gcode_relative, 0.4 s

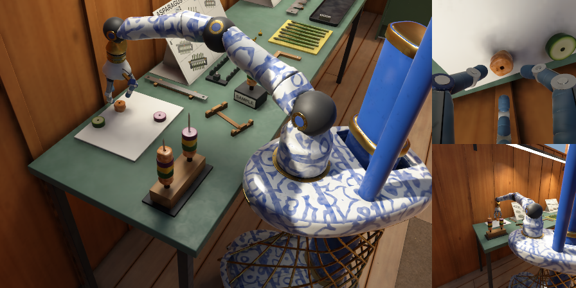R 524 -483 876, 10 -11 -99, 99 -7 11, 52, tips 0 -34 147, 29 17 147, -29 17 147. Base. Camera 518 672 1676, -22 -70 -68, -96 27 3

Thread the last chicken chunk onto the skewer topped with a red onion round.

G91 G1 X0.3 Y0.6 Z-5.4 A0.0 B0.0 C0.0 S52.4
